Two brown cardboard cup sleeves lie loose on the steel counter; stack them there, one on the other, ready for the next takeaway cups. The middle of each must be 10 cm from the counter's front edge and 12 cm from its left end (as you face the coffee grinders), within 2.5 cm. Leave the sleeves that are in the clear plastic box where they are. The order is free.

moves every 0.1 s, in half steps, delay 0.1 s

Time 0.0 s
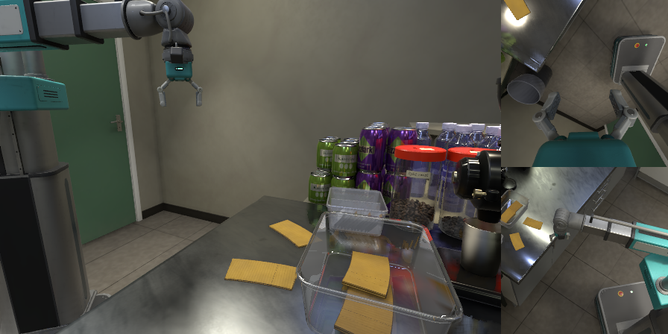C513 R461497416500600500404500473070e436448420

hold
R514500495500498500500
R533500485500496500500
R560500475500494500500
R580500466500492500500
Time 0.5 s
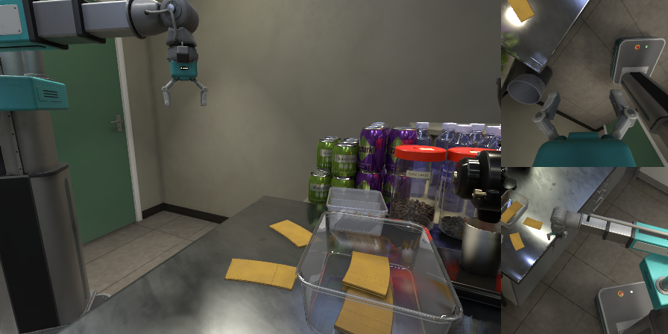C513 R466497414500600500404500472070e440448419

R591500461500492500500
R593500461500490500500
R591500461500490500500
R591500461500490500500
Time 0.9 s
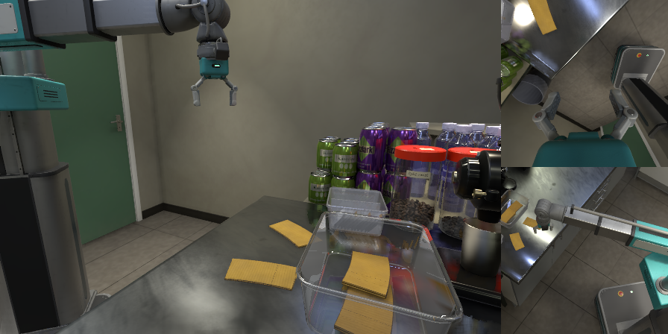C513 R485497405500600500406500465070e458448411

R591500461500492498500
R593500461500492498500
R591500461500490500500
R591500461500490500500
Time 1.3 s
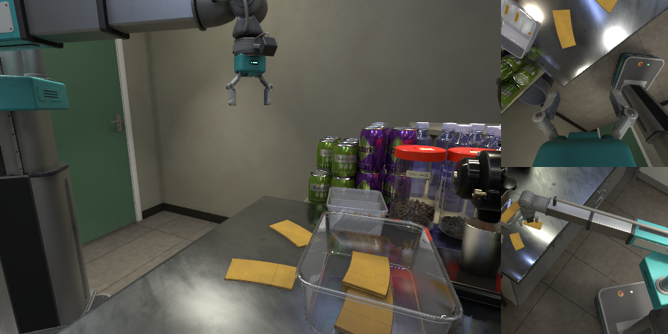C513 R505497396500600500409500459070e478448403

R584500466500492500500
R574500468500492500500
R554500476498494498500
R535500483498496498500
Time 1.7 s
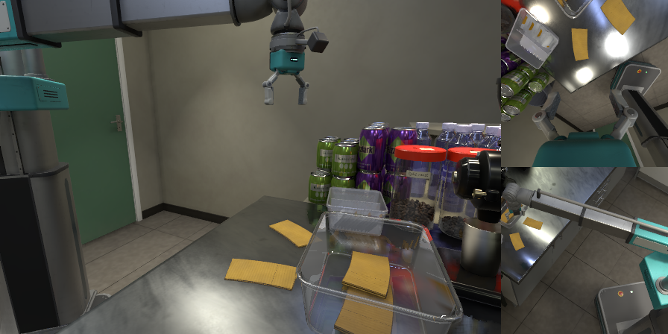C513 R522497389500600501412500453070e496448396

R517498493
R508500497
R502500500
hold
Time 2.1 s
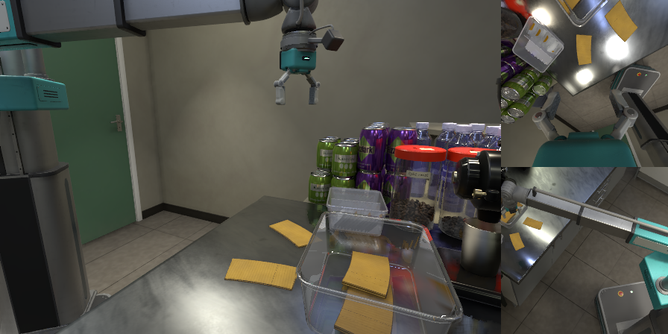C513 R525497387500600500412500452070e501448394

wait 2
R500504500
R500514500e500514498
R500524500e500524498
R500534500e500534498
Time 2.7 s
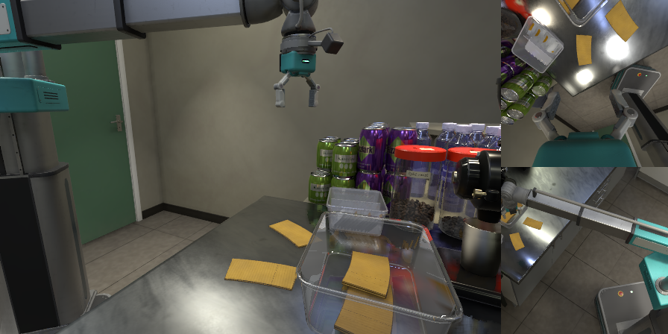C513 R525499387500600500412500452070e501449394

R500542500e500540498
R500550500e500544498
R500556500e500544498
R500558500e500544500
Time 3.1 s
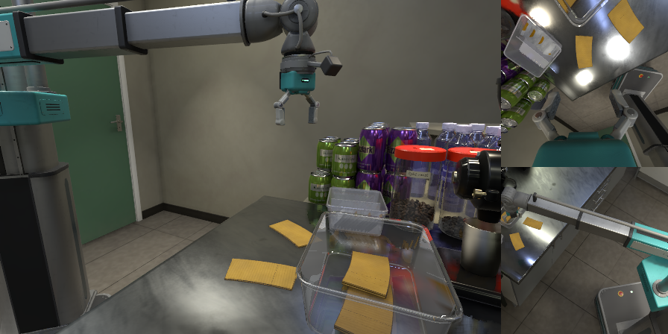C513 R525508387500600500412500452070e501458394

R500556500e500544500
R500558500e500544500
R500556500e500544500
R500556500e500544500
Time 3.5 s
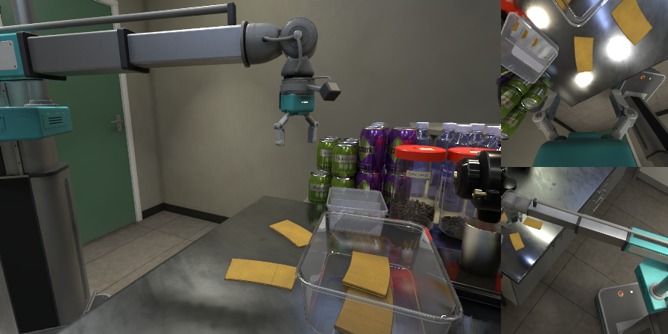C513 R525518387500600500412500452070e501468394

R500558500e500544500
R500558500e500544500
R500558500e500544500
R500558500e500544500
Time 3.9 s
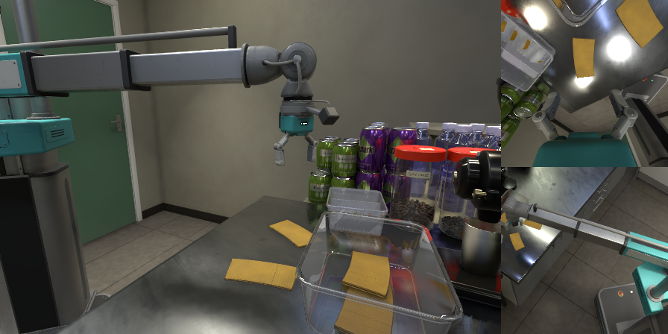C513 R525528387500600500412500452070e501478394

R498558500e500544500
R498556500e500544500
R500558500e500544498
R500556500e502544498
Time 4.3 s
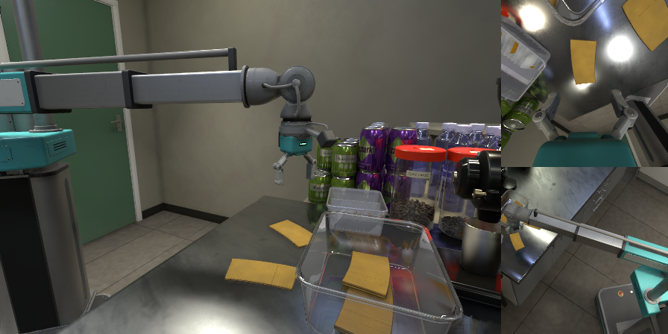C513 R525538387500600500412500452070e501488394

R500556500e502544500
R500558500e500544500
R500558500e502544500
R500558500e500544500
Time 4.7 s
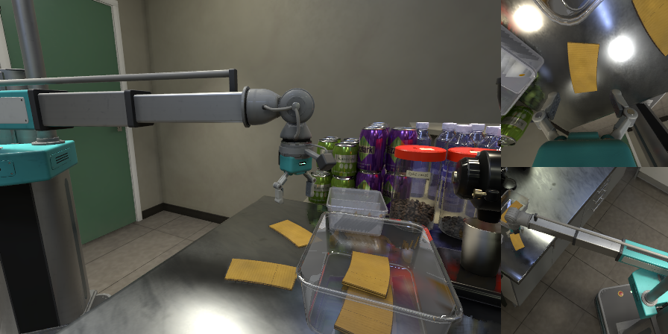C513 R525548387500600500412500452070e501498394

R500556500e500544500
R500552500e502544500
R500542500e500542500
R500530500e500530500
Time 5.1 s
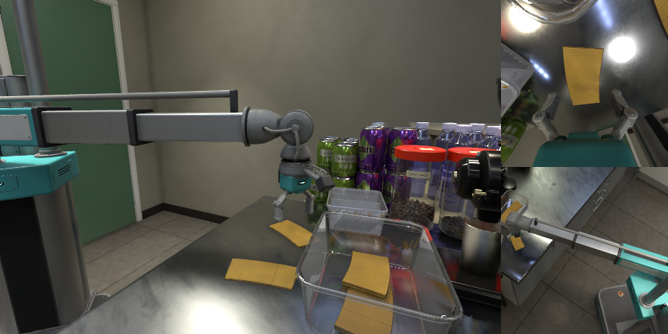C513 R525558387500600500412500452070e501508394

R500514500e500514500
hold
hold
hold
hold
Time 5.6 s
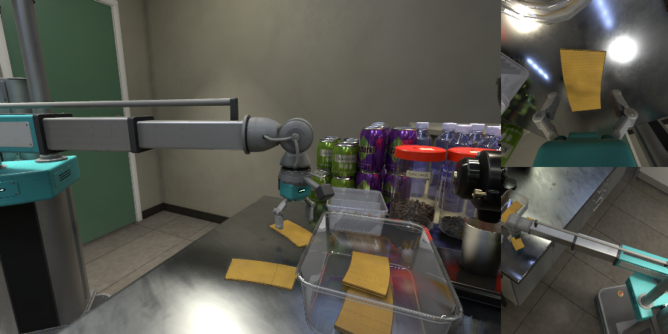C513 R525561387500600500412500452070e501512394

hold
R500504500
R500516500e500516500
R500526500e500526500
R500528500e500528500
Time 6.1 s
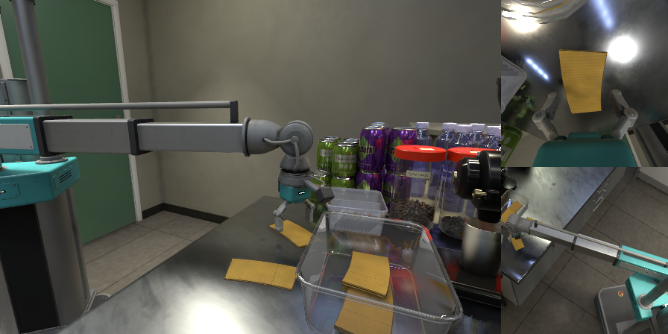C513 R525563387500600500412500452070e501513394

hold
hold
hold
R500500500500500500486
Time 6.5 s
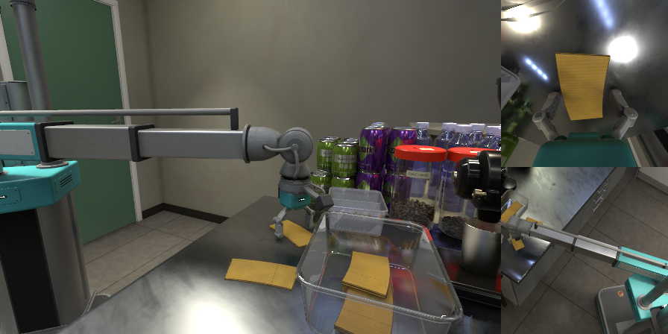C513 R525566387500600500412500452070e501517394

hold
R500500502
hold
hold
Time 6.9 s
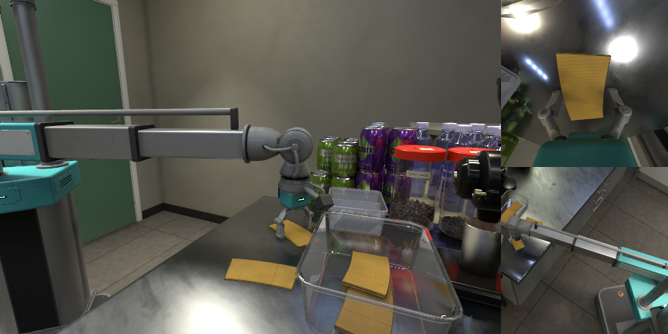C513 R525566387500600500412500452062e501517394

hold
hold
R500500500500500500490
hold
hold
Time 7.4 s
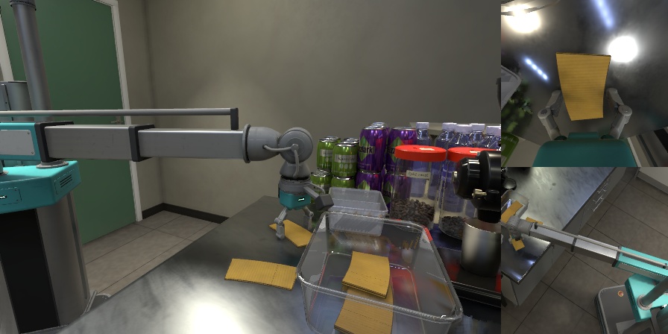C513 R525566387500600500412500452062e501517394

hold
hold
R500496500
R500486500e500486498
R500474500e500474498
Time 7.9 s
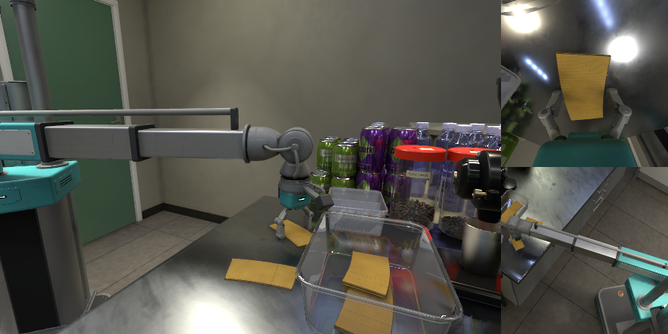C513 R525566387500600500412500452061e501517394

R500470500e502472498
R500480500e500480498
hold
hold
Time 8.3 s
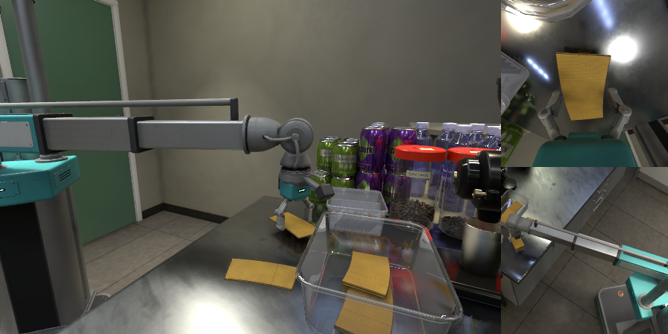C513 R525561387500600500412500452061e501512394

R495500518500494500500
R491500539500488500500
R484500559500482500500
R481500572500476500500
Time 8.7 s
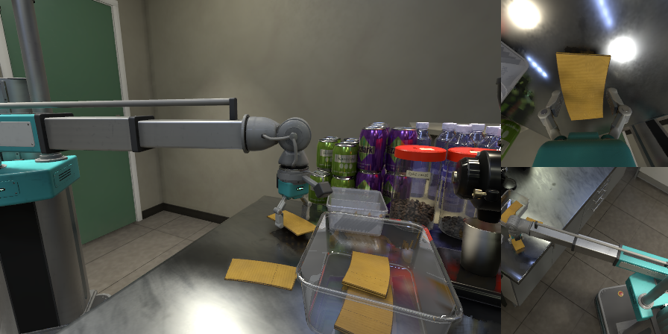C513 R524561391500600500414500448061e500512398

R480500580500474500500
R482500576502476500500
R485500561502482500500
R489500543500486502500
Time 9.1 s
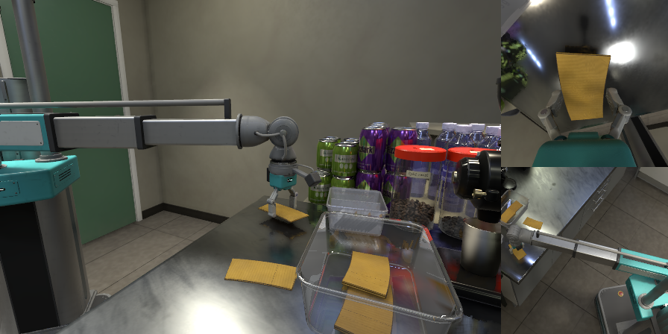C513 R521561407501600500425500434061e496512412

R496500522
hold
hold
hold
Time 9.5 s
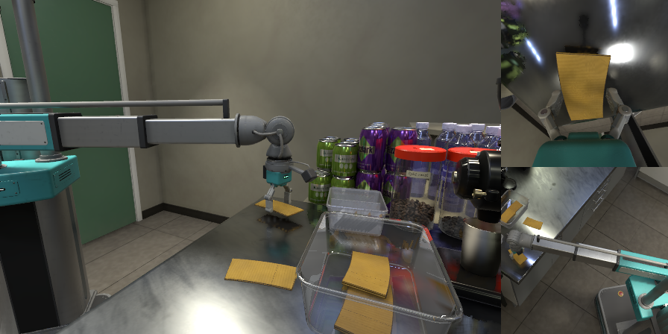C513 R520561413500600500429500429061e495512417

R500510500e498510498
R500522500e498522500
R500528500e498528500
R500522500e498522500
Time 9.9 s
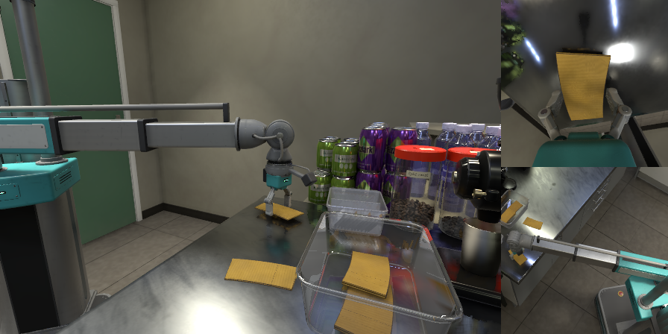C513 R520564413500600500429500429061e495514417

hold
hold
R500500500500500500500
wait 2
R500498500500500500510
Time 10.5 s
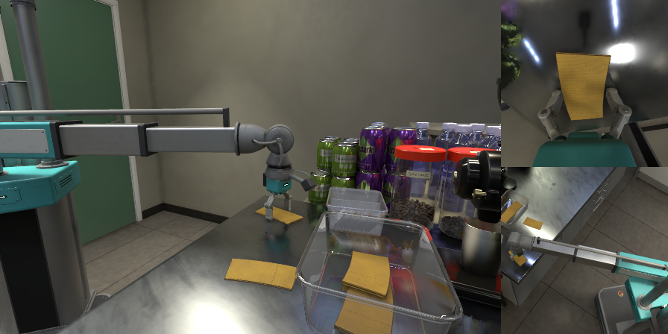C513 R520566413500600500429500430061e495517417

hold
hold
hold
hold
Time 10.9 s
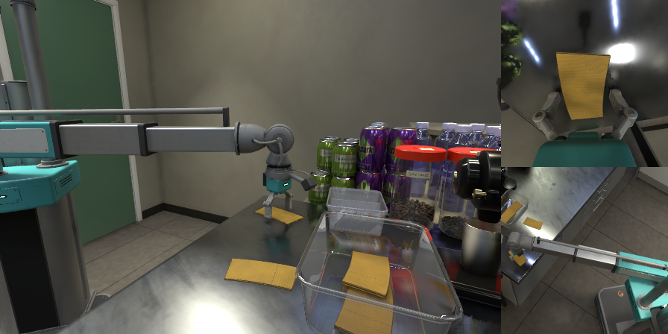C513 R520566413500600500429500430070e495517417

hold
R500498500
R500488500e500488500
R500474500e500476500
R498470500e500472500
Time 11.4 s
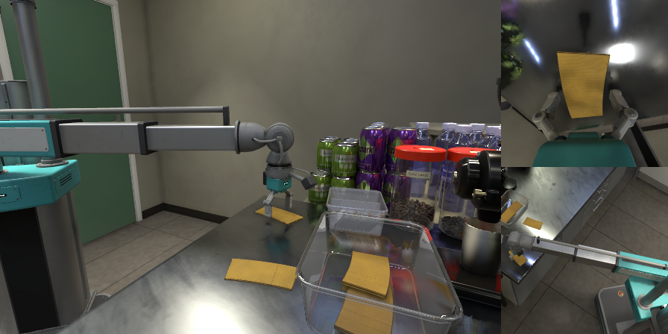C513 R520564413500600500429500430070e495516417

R500482500e500482500
R500494500
hold
hold
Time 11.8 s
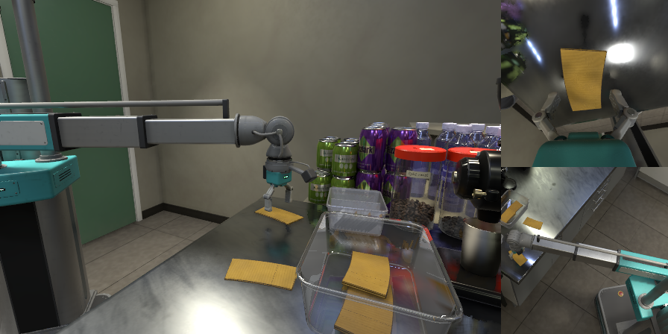C513 R519561413500600500429500430070e495512417

hold
R496500476500494500500
R490500449500488500500
R484500421500482500500
R479500405500476500500
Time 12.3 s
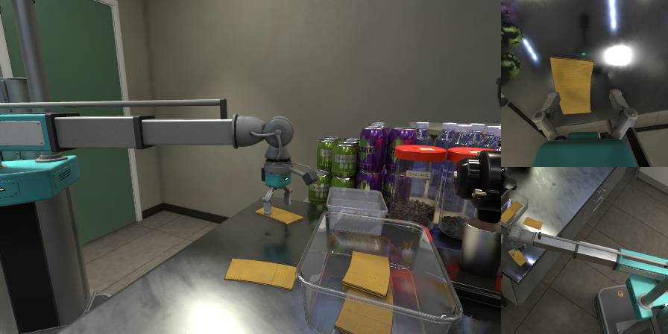C513 R518561406500600500433500425070e494512412

R478500395500476500500
R478500393500476500500
R478500397500474500500
R478500397500474500500
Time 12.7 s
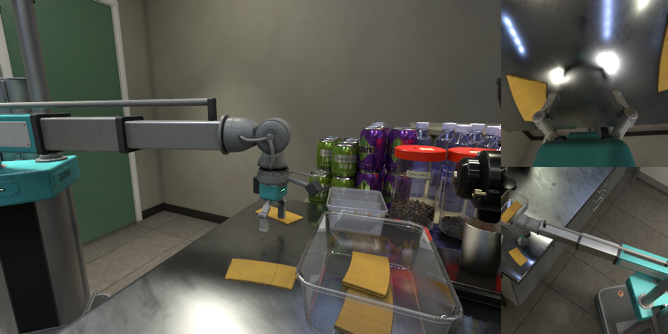C513 R513561384500600501448500414070e490512393

R478500395498476500500
R480500397498476500500
R481500407500478500500
R484500425500482500500
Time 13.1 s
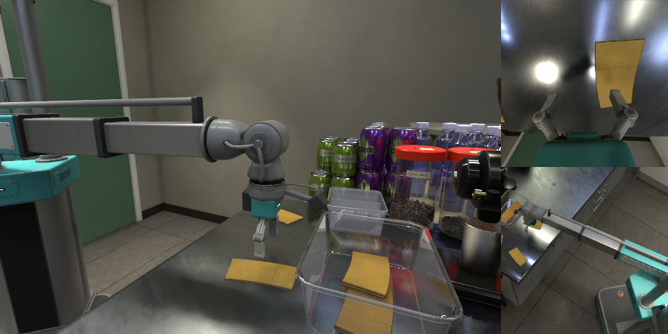C513 R508561362500600500465500406070e485512373

R488500447498488500500
R493500466498492500500
R497500484
hold
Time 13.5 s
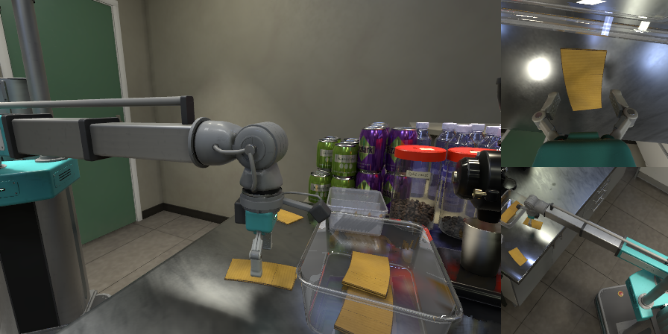C513 R506561351500600500473500404070e483512362

R500500500500500500500
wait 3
R500500502
R500500504
hold
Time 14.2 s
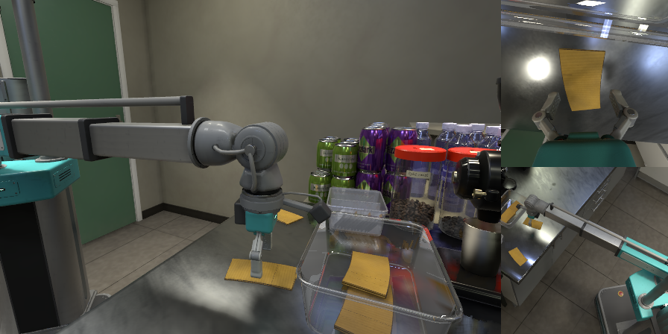C513 R506561351500600500473500404070e483512362

R500500502
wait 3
R500504500
R500516500e500516500
R500526500e500526500
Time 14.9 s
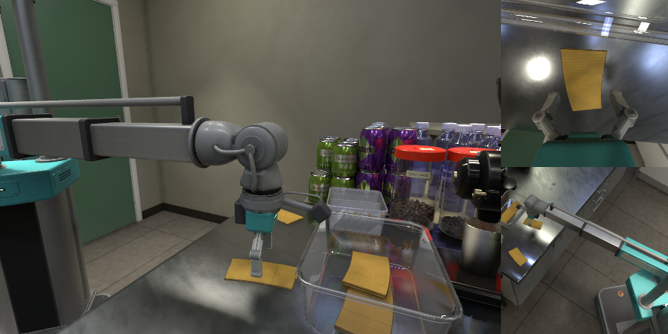C513 R506561352500600500473500404070e483512362

R500528500e500528500
R500516500e500516500
hold
hold
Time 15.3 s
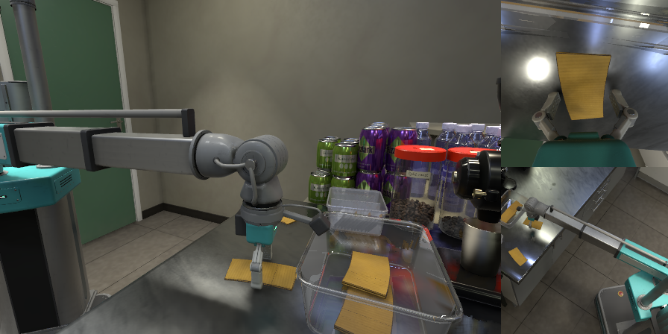C513 R506566352500600500473500404070e483517362

hold
hold
R500500500500500500486
hold
hold
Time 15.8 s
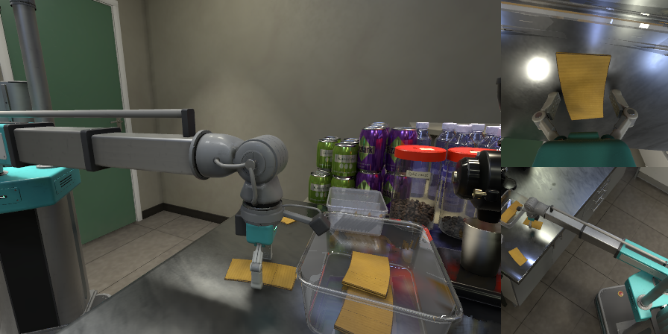C513 R506566352500600500473500404069e483517362

hold
hold
hold
hold
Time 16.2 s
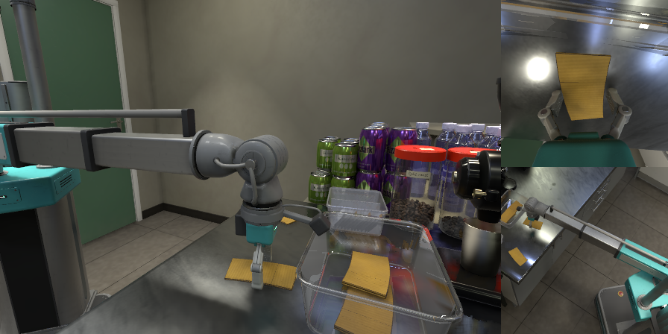C513 R506566352500600500473500404062e483517362

R500500500500500500490
hold
hold
hold
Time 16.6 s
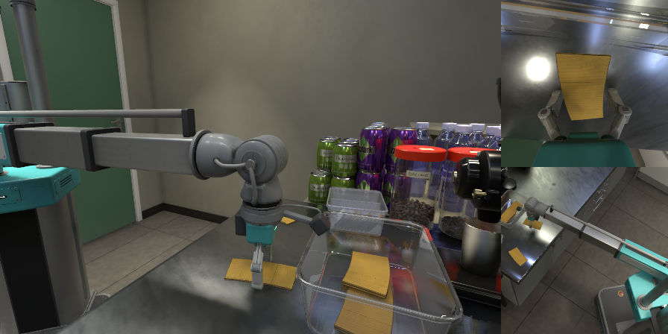C513 R506566352500600500473500404062e483517362

hold
R500498500
R500486500e500488498
R500474500e500474498
R498470500e500472500
R500480500e500482500
